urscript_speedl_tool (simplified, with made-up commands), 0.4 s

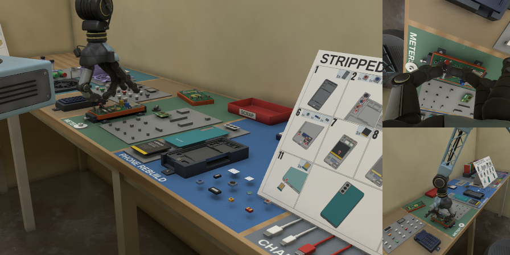R -283 334 1292, -1 100 -1, 62 1 79, 12, tips 0 -19 158, 30 124 157, 0 17 160, -30 123 158. Camera 390, -1 32 95, 100 2 0

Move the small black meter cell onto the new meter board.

speedl(in_tool([-0.003, 0.003, 0.014, 0.09, 0.03, 0.55]), a=5)
rq_move(234)
set_thumb([0.000, 0.000, 0.000])
set_index([0.000, 0.000, 0.000])
set_middle([0.000, 0.000, 0.000])
set_ring([0.000, 0.000, 0.000])
